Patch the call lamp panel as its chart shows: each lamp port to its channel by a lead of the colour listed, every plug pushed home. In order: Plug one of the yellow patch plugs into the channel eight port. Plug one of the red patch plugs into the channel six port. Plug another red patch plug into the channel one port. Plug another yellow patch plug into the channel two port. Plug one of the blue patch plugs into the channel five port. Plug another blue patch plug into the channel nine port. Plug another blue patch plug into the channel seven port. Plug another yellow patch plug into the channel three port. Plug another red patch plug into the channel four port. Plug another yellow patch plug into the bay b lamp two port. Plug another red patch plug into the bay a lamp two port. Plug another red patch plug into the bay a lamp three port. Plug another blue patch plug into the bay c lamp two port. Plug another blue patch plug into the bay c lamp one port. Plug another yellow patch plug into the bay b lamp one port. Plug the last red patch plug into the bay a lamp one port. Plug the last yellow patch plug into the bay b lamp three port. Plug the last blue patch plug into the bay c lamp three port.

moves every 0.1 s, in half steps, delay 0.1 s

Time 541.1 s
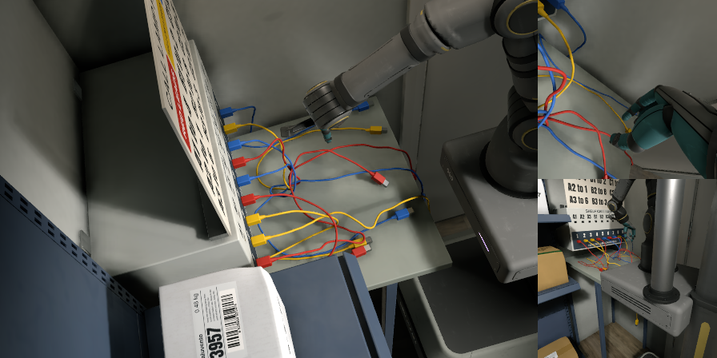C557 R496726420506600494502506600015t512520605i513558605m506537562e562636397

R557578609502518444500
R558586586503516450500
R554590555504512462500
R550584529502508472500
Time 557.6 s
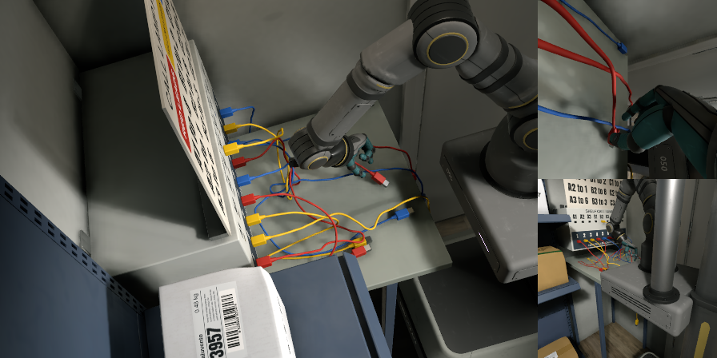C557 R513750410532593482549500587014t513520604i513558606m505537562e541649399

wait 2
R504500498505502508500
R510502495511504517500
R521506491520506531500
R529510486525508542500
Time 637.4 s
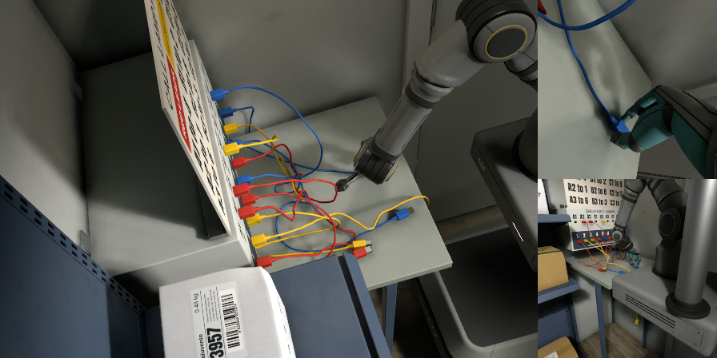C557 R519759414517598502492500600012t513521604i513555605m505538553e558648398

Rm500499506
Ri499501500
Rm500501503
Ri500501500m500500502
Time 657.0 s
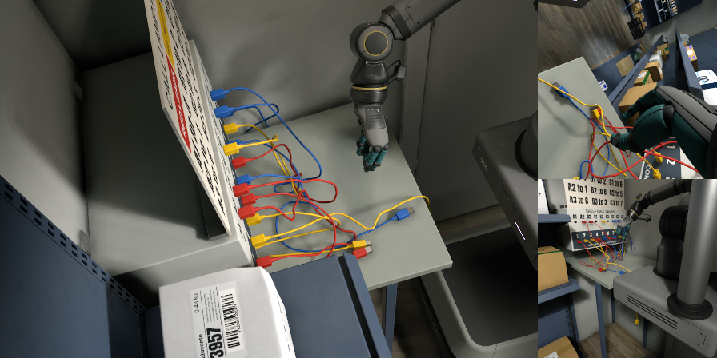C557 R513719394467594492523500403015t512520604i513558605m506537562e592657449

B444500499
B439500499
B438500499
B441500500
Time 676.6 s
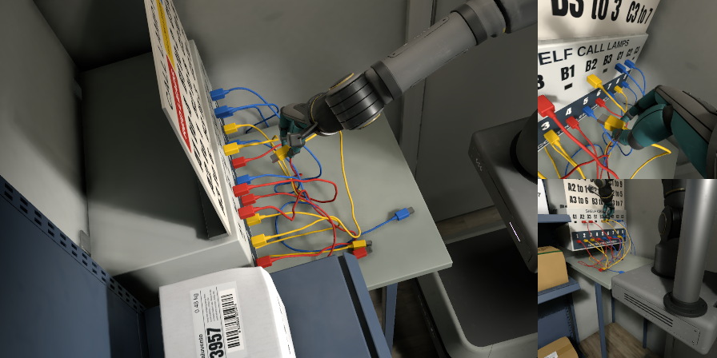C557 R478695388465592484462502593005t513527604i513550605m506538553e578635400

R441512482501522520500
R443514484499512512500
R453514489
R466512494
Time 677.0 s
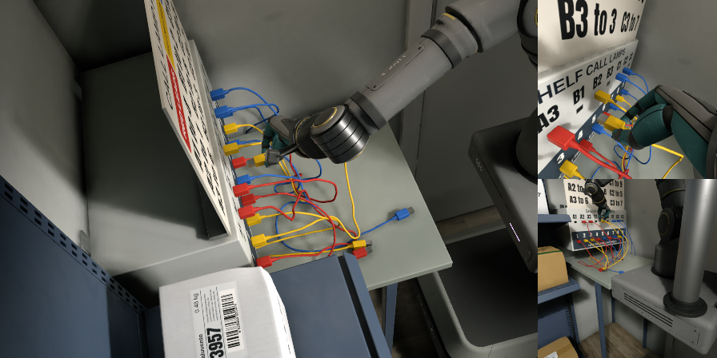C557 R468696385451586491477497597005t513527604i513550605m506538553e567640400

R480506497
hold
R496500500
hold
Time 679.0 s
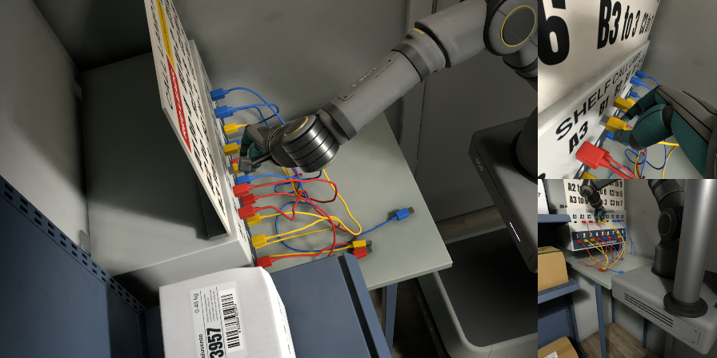C557 R459697383451587491478498598004t511527604i513551605m506538553e558646399

hold
R496500496t505521492i504479490m500499501
R494500494t506532484i507468481
R491500491t507535481i508466478
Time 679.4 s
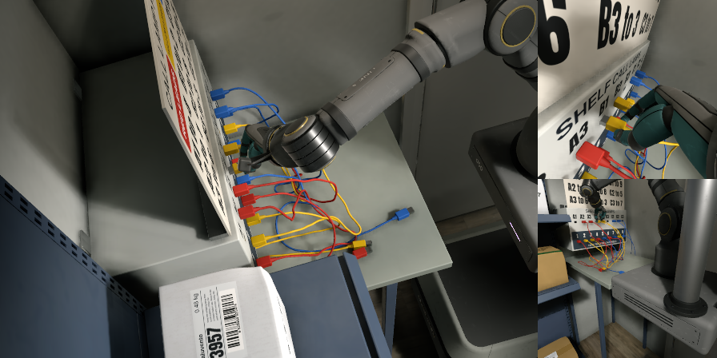C557 R459697383451587491478498598004t512528603i513550605m506538553e558646399

R489502489t507535480i508465477
R487502485t507535480m500501499
R487502485
R483502483
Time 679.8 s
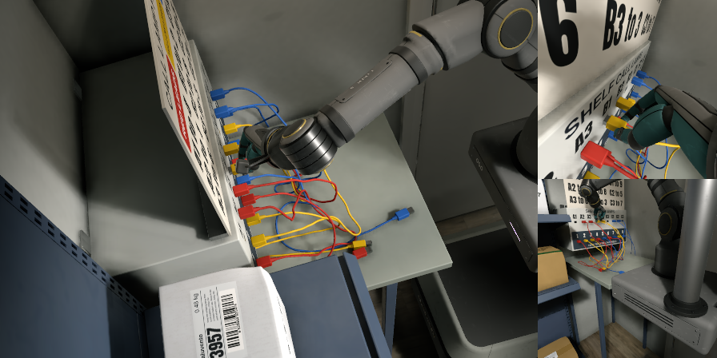C557 R459697382451587491479498598003t512529603i513550605m506538553e557647399

R479502483
R477502483
R475502484
R475504488
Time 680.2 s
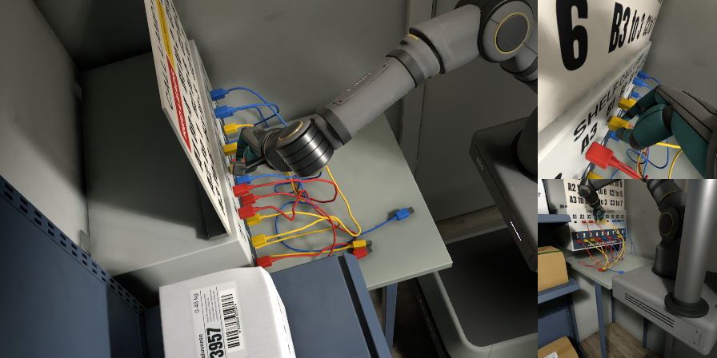C557 R457697382451587491479498598002t510530603i513552605m506538553e556648398

R481502489
R483502491t508533481
hold
hold
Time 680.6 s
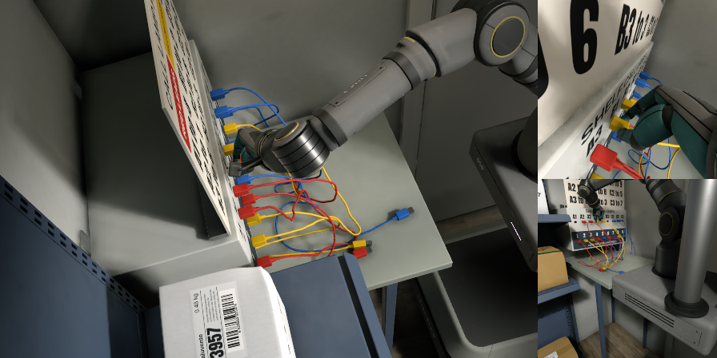C557 R456697382451587491479498598002t508531602i513552605m506538553e555650397

hold
Rt507525488i506470484
R492504495t503509497i502489496
R496504498t500499500i500501500
R500504504
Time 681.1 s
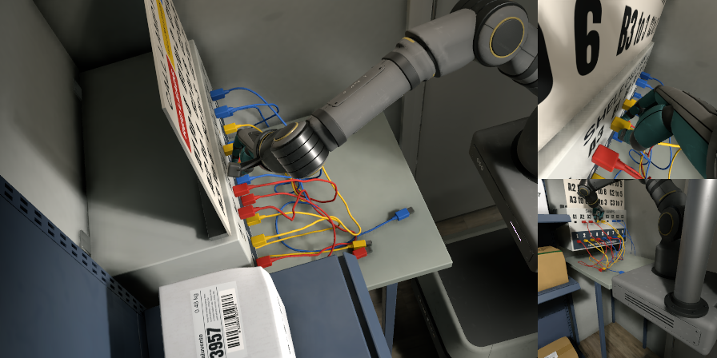C557 R456697381451587491479498598003t506531602i513554606m506538553e554650397

R505502508t501499500i500499500
R509500509t501499500i500500499
Rt501495500i500504500e501498518
R504500506t503493501m500501503e494506526
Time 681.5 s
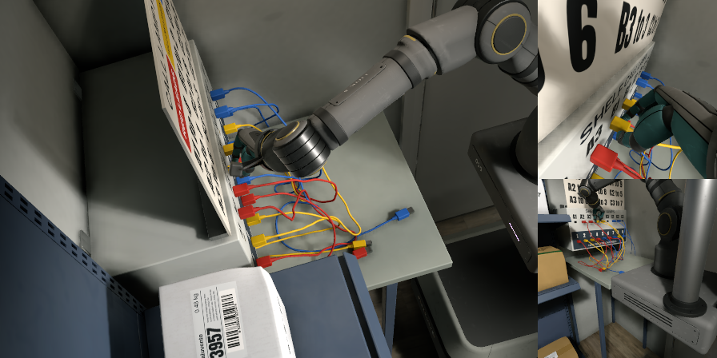C557 R456697382451586490478498598007t508527603i513554605m506538553e556648398

Rt505493501i500502500m500498506e486514533
Rt504496502i500501500m499498506e484518533
R502498502t502499501m499500505
R504494502m500500502
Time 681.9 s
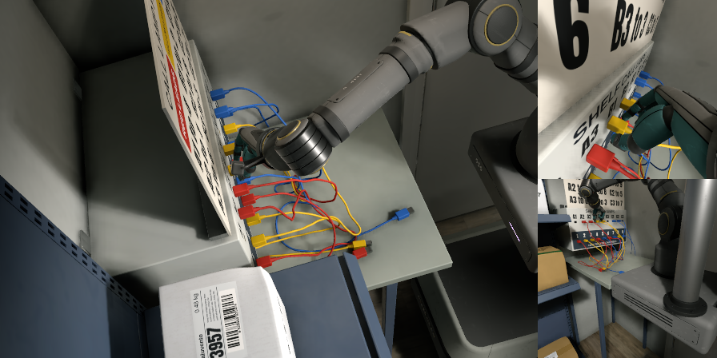C557 R457697382451587491478498598014t512520604i513558606m505536558e554650402

R510488503m500500502
R520478507t501500500m500500502
R539466508
R559456510m500500502e555458516
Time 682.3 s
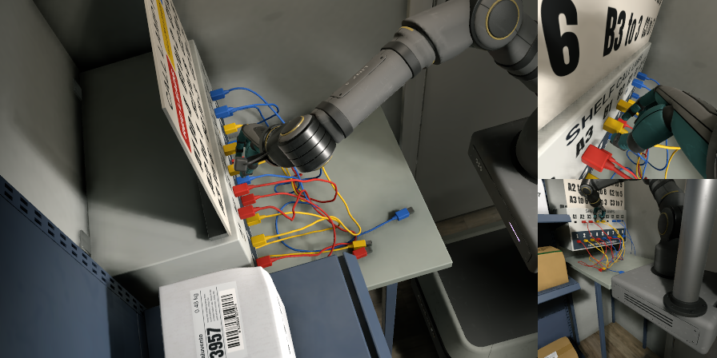C557 R459696383451586490478498598014t512521604i513558606m505537561e555649404

R587458508500498500500
R613468505500498498500
R636488497500496498500
R652510490500496496500
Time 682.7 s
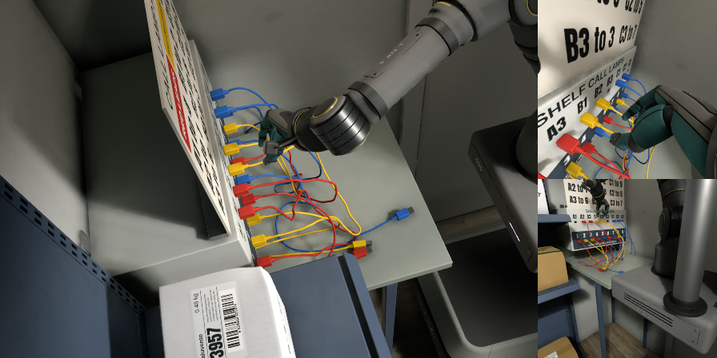C557 R472689384450586490477499597014t513521604i513558606m505536562e566641406

R655540482500494494500
R651568476e681484354
R639592473500496494500
R626606470
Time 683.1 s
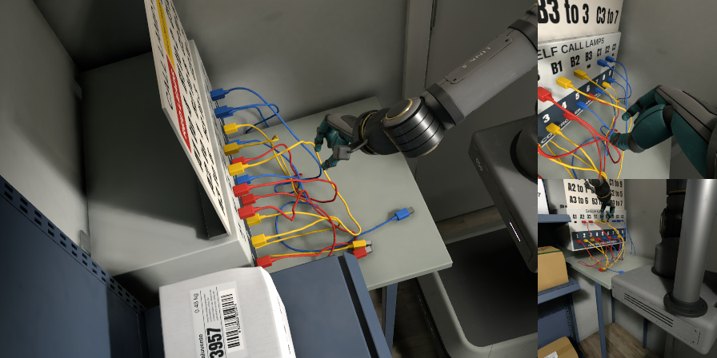C557 R496695380452587488473499596014t513521604i513558606m505536562e594632392

R612616469500496496500
R598622466500496496500
R574630463500494496500
R546636461e476520437
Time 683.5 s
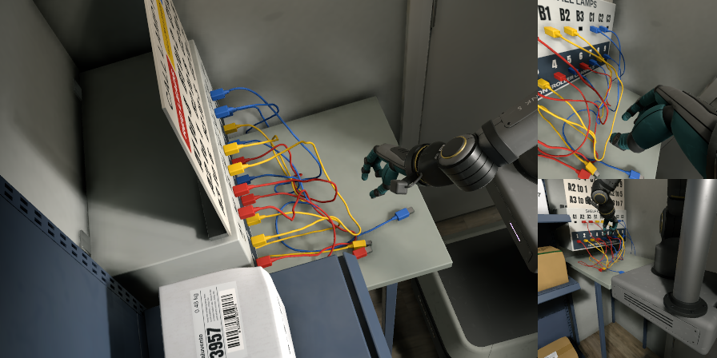C557 R514713374453587487471499596014t513521604i513558606m505536562e610635379

R509638459500496498500e457540399
R481642461e453570361
R466634466498496496500e451590357
R460622475e454596375
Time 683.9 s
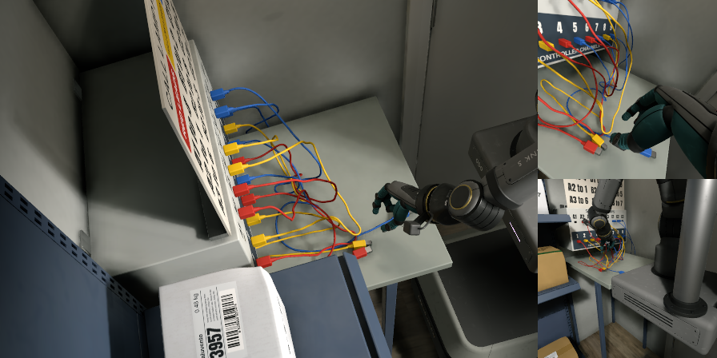C557 R515734368453587487470498595014t513521604i513558606m505536562e606641365

R465592484498498496500e462580412
R473564490e472558444
R484536495e482534471
Re491516487
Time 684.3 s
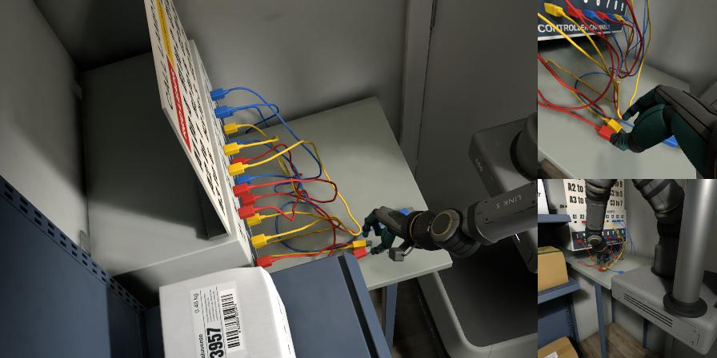C557 R511749365455588486469500595014t513521604i513558606m505536562e599654348

R496506500
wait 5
R498498502
hold
hold
hold
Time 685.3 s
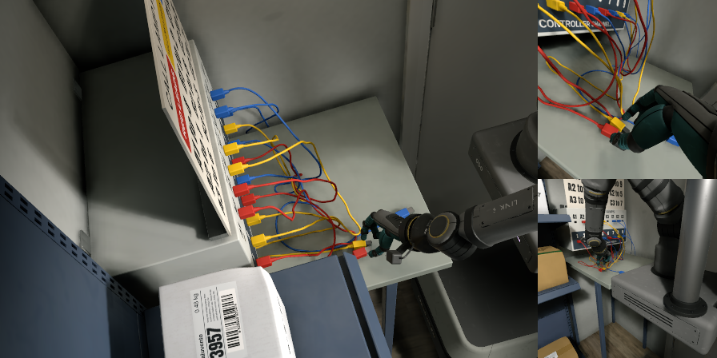C557 R510750365455588485469500595014t513521604i513558606m505536562e598656346

R490506499
R482512495
R467522490
R459530487
R461536487
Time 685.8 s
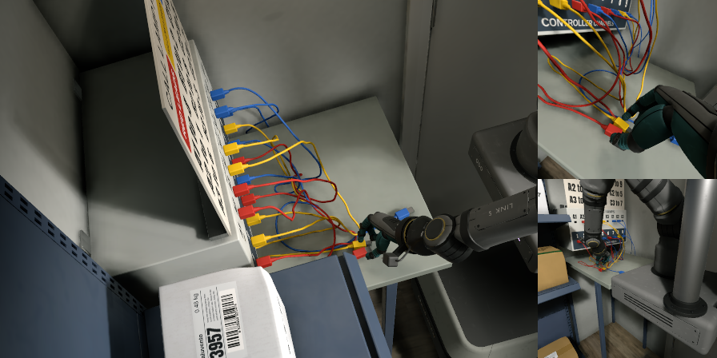C557 R508752364455588485469500595014t513521604i513558606m505536562e596658345

R465538488e470542476
R475534492e479536479
R482526495e485530485
R490516499
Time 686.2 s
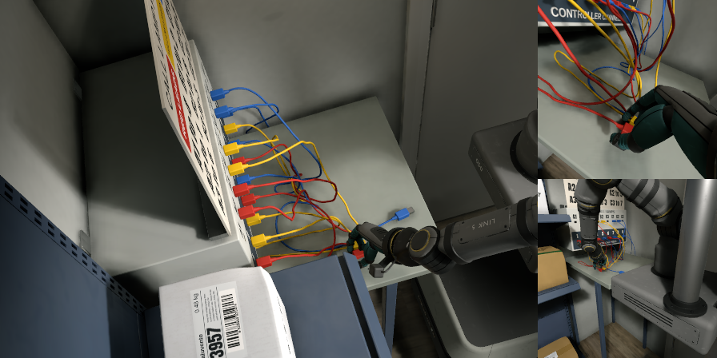C557 R502757362455588486469500595014t513521604i513558606m505536562e591664342

hold
hold
hold
R502500502
R504500502t500503500i500496500
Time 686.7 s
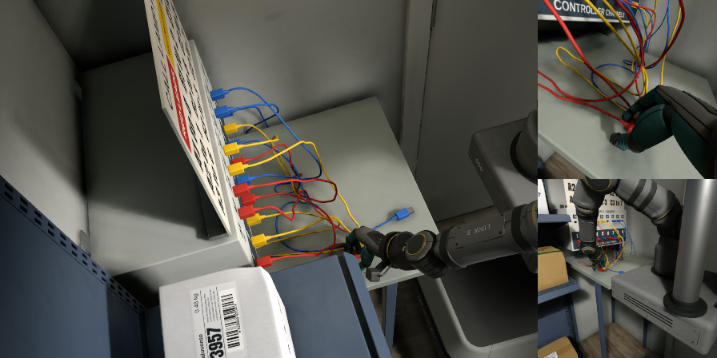C557 R501759362455588485469500595014t513521604i513558606m505536562e590666341

Rt500505500i500494500
Ri500494500
Rt500504500i501493500
Rt500504500i501493500
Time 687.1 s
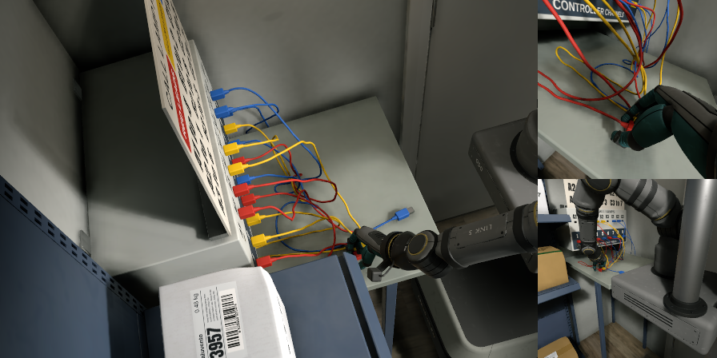C557 R502759362455588485469500595008t513524604i513554606m505536562e590666341

Rt500504500i501493500
Rt500504500i501493499
Rt500504500i501494499
Ri500497499
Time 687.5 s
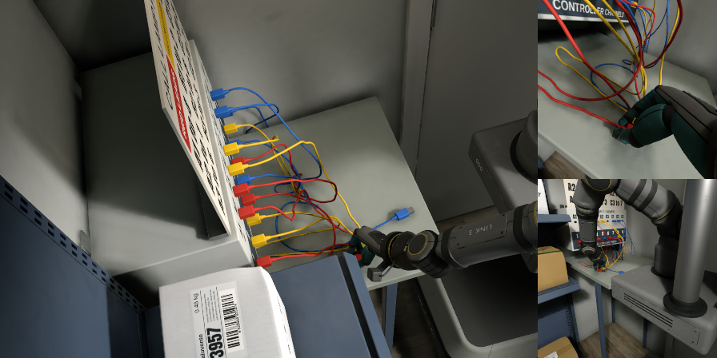C557 R502759362455588485469500595000t513529605i514546606m505537562e590666341

Rt500504498i501494498m500500499
Rt501509497i502489496m500500498
Rt501513496i502486495m500500497
Rt501513496m500500497
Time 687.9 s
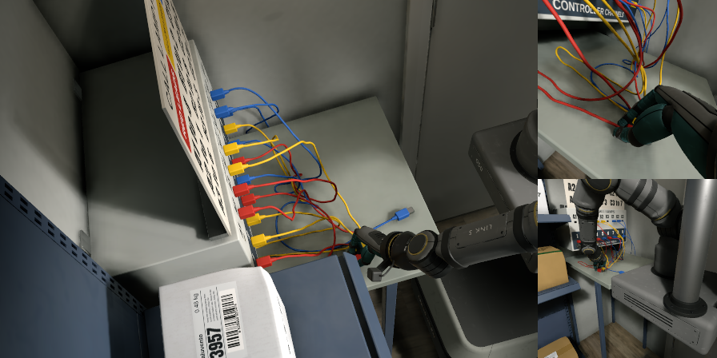C557 R502759362455588485469500595000t513529604i514544605m505537562e590666341

Ri503487495m500500497
Rt501514495i503486494m500500497
Rt501515495
Rm500500497
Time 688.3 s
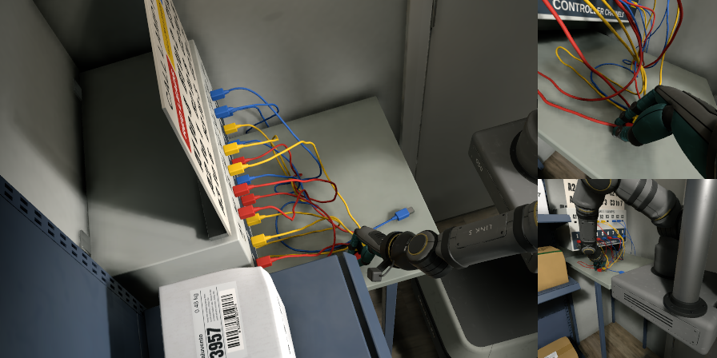C557 R502759362455588485469500595000t514530605i519542606m505537558e590666341

Ri502485494
Rm500500498
Rm500500498
hold
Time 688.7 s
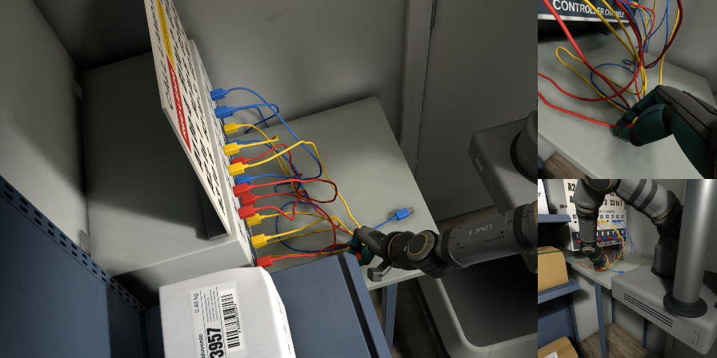C557 R502759362455588485469500595000t513530605i516542605m505537555e590666341

Rt501517494i500485493m500501498
hold
hold
hold
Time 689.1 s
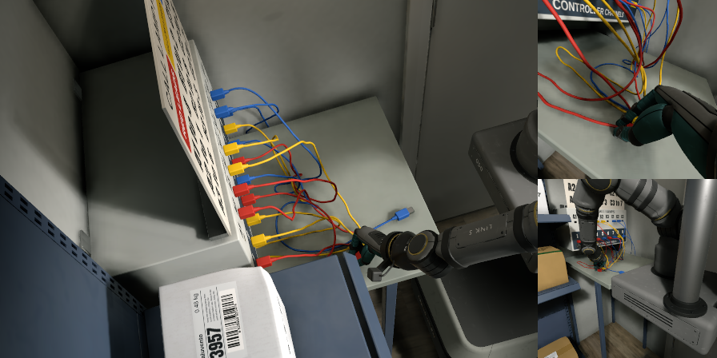C557 R502759362455588485469500595000t513530605i516542606m505538553e590666341

R504500498
R512500493
R525500488500498498500
R539500487502496496500
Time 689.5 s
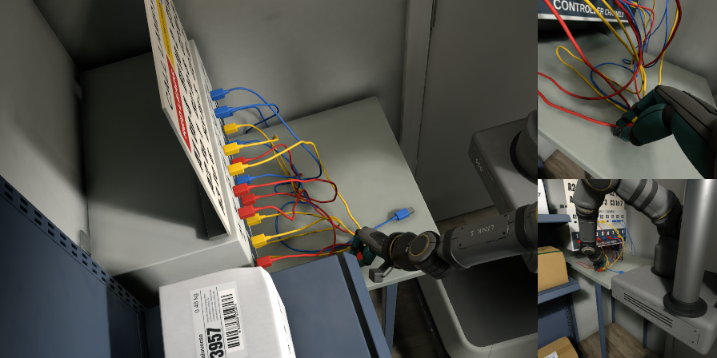C557 R503759361455588485469500595000t513530605i516543606m505538552e591666341

R556498492502494494500
R568498502503494492500
R577498509503492490500t502514495i501486494
R579500517505492488500t501512496i500488495
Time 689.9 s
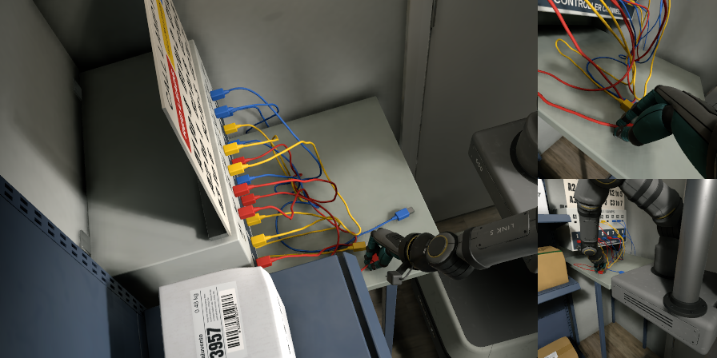C557 R511759360458590485466500594000t512530605i516543606m505538552e597664341

R576500525505488486500t501513496i501487495
R572500529507486484500t503514495i503486494
R562500530507484484500t503516494i503484493
R552500529507486486500
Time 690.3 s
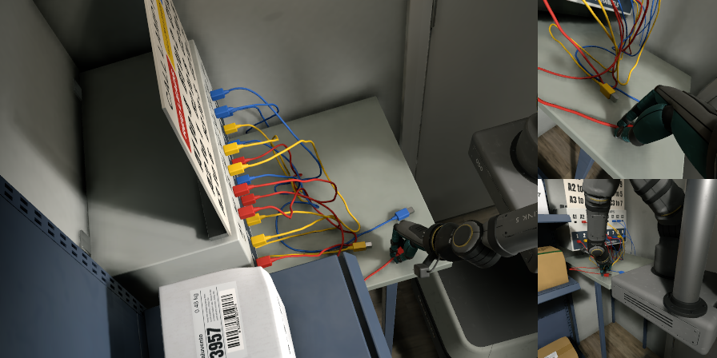C557 R524759363466593485460500592000t511530605i514543605m505538552e604659345

R535500522505490490500t503516495
R521498515t502514496i502486495
R510498507502498496500t501510497i501491496e497488510
Rt501508498i500492497m500500501
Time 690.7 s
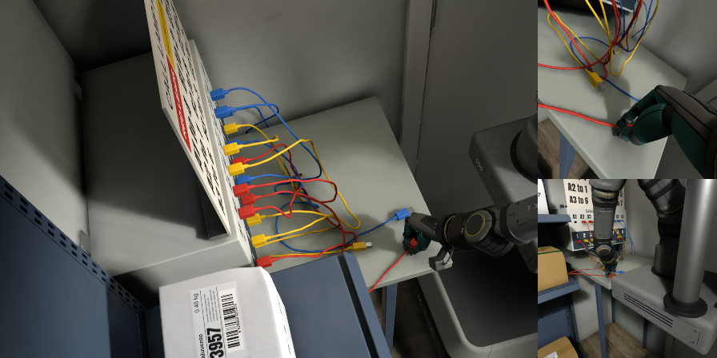C557 R530759366471595486455500589000t513530605i516543605m505538552e607656348

R500500502
Rm500500502
hold
hold
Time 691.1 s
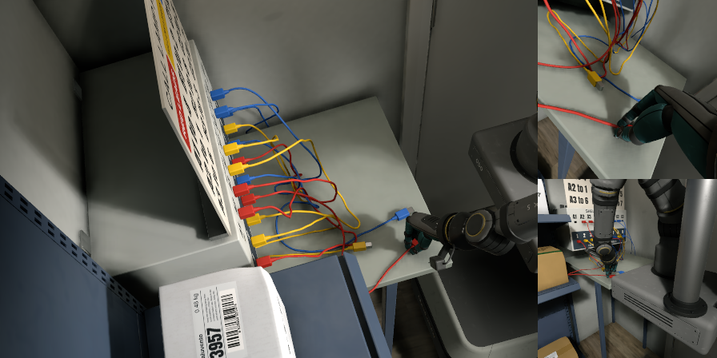C557 R530759366472595486455500589000t511530605i514543606m505538554e606655348

Rt502507498i501493498m500500501
Rt502500499i500502500m500499504
Rt501493499i499511500m500499506
Rt501491500i498517501m500499507
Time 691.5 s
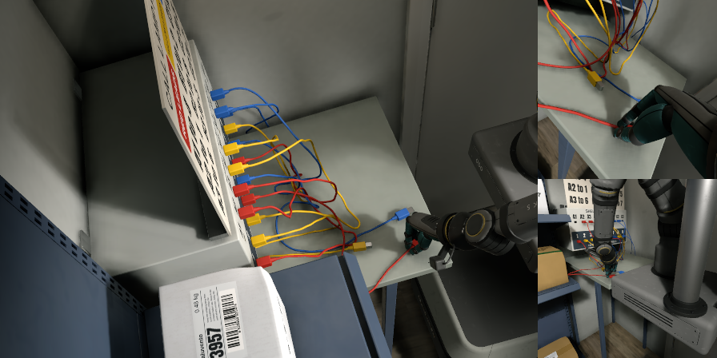C557 R530759366472595486455500589000t512529605i514544606m505537557e606655348

Rt501491500i499514499
Rt500495500i499507499m500500502
hold
hold
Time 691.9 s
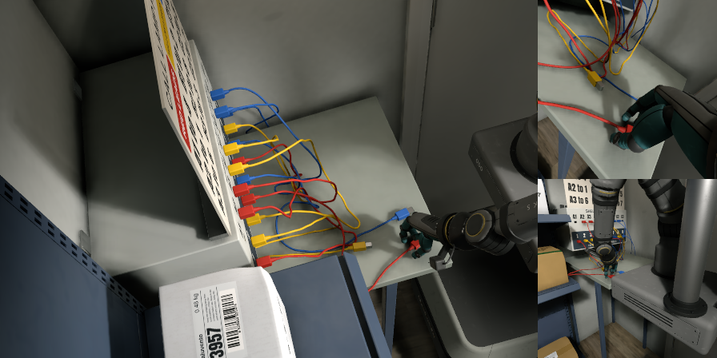C557 R530759366472595486455500589014t513521604i512558605m505536562e606655348

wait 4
R498500502502498498500
R498498502504496494500
R498498500513494483500
R496494500522490470500
R496494498531484458500
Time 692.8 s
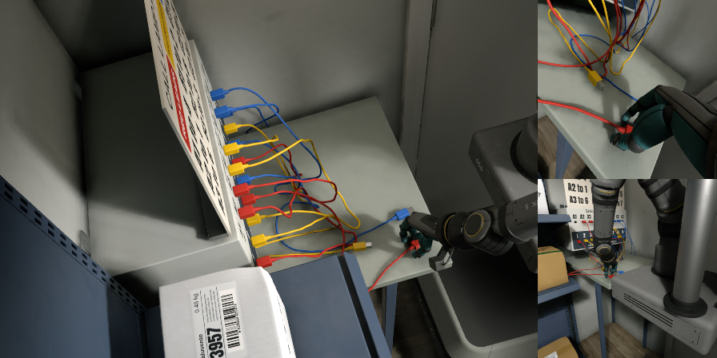C557 R530759366475596488454499589014t512520604i512558605m505536562e605654349

R494492500537480448500
R492492499540478441500e434498504
R492492499538478439500e445516492
R494494498534480444500e461528481
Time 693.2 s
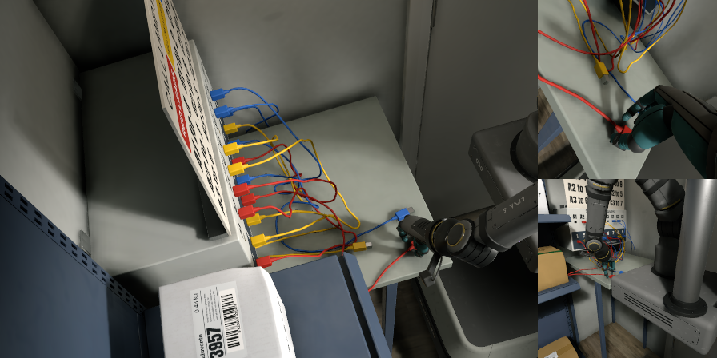C557 R530758367500600505445496583014t512520604i512558605m505536562e595651352

R498496500525484452500e472530478
R498496500518490467500
hold
R498498500503498492500
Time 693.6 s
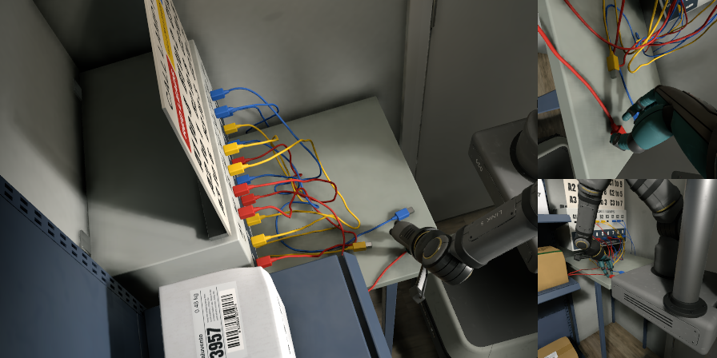C557 R531757367525594522437499577014t512520604i512558605m505536562e590655349

hold
R500500502500500498500
hold
hold
R500504502500502500500e504508494
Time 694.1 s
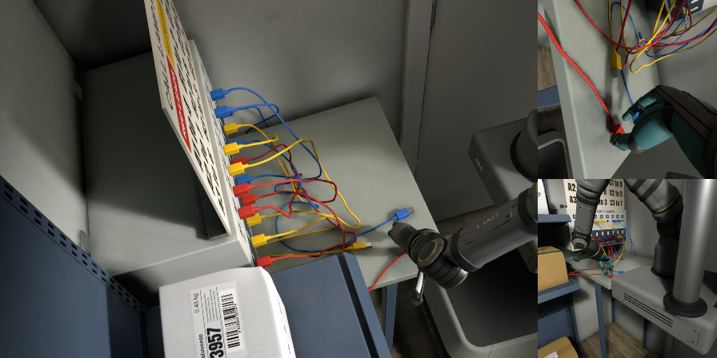C557 R531757367529593524436500577014t512520604i512558605m505536562e589656348

R502508504500504500500t500503500i500497500e507512490
R506512504500506500500t500505500i500495500e509516485
R506512504500506500500t500505500e509516485
Rt500505500i501495500
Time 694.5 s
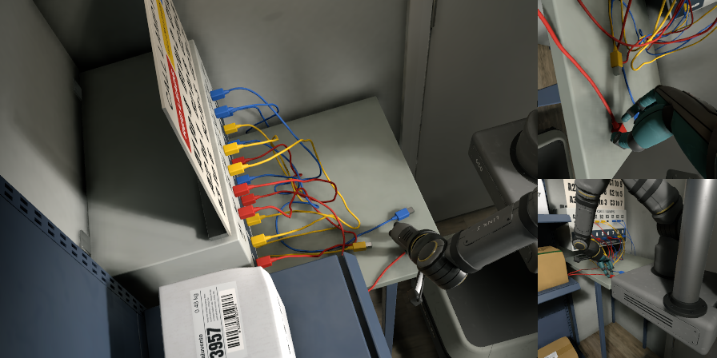C557 R532759367529593524438500578009t513524604i512555605m505536562e590657347

Rt500504500i501495500
Rt500504500i501495500
Rt500503499i500497499
Rt501508497i501492497m500500498
Rt502513495i502488495m500500497
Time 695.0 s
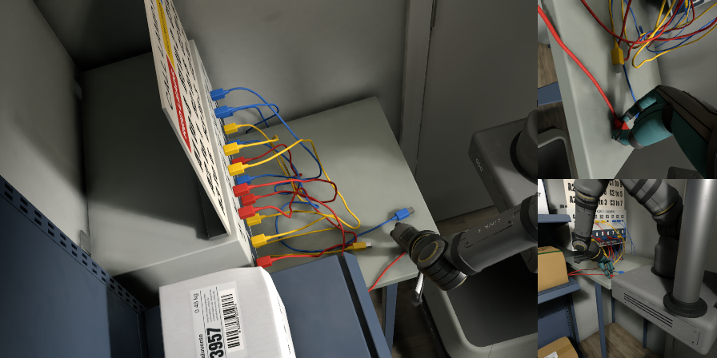C557 R532759367529593523439500579005t513526605i513552606m505536562e590658346

Ri502487496
Rt501513496i502487496m500500497
Rm500500497
R500494502i502487495
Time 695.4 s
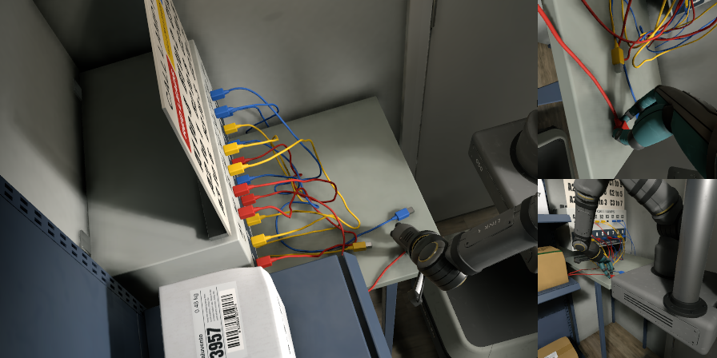C557 R532759367529593523439500579003t513528604i513551605m506537559e590659346

R498484502m500500497e512494501
R496468500496496496500e517486509
R492454499493488490500
R484442497487476481500i502488496m500500498
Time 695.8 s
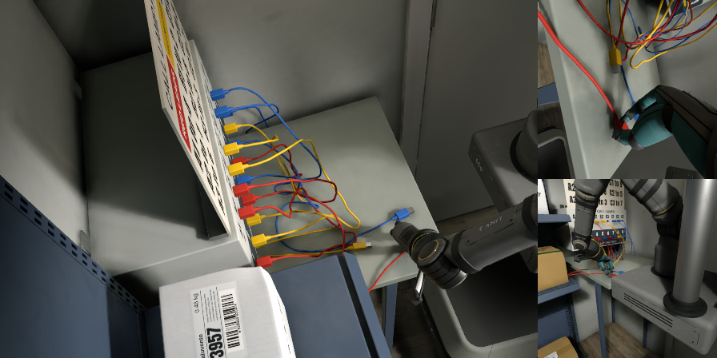C557 R532758367530593523438500579004t513527604i513550605m506537556e591658346

R476434498482464473500
R468430496478452467500
R462430494474444464500m500501499
R459430493472438464500
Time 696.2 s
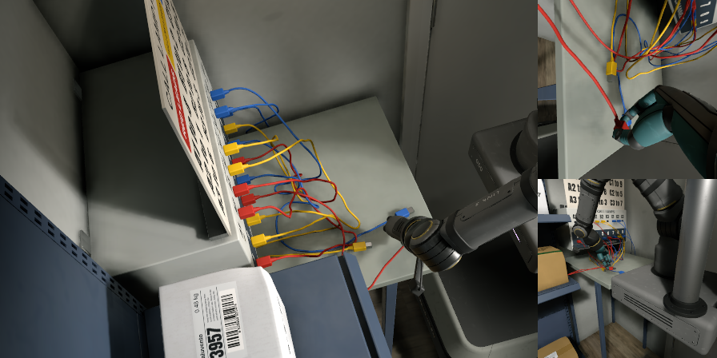C557 R529748366537590521427514567004t513527604i513551605m506537554e591650354

R459430493472434466500e479454574
R459428493470430470500e486462563
R459428491470428474500e492470555
R459428491470426478500e491476551
